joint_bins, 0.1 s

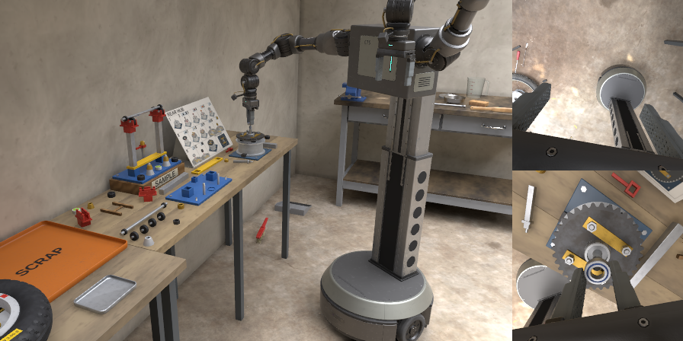R joints 70 80 -93 88 -67 -2 107, 376 -620 177, 0 1 -100, -17 -99 -1, 30. L joints -27 140 38 112 -72 39 146, 447 373 541, 0 0 -100, 0 -100 0, 110. Torso joints 902. Base. Camera 1599 1398 785, -49 -79 -35, -85 53 0

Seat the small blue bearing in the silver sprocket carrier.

128 129 128 129 128 128 128 0 129 128 128 129 128 128 129 255 128 128 128 128
